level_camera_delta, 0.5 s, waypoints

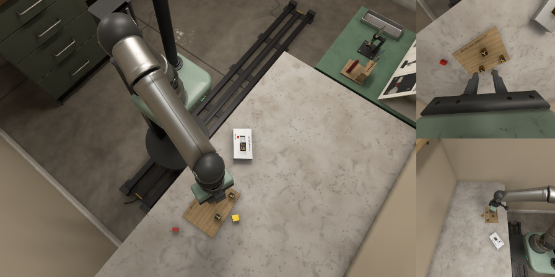R 20 795 103, 9 98 -17, 86 1 51, 32. Camera 1790, 0 94 35, 100 0 0

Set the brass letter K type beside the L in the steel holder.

R550501461466597496500
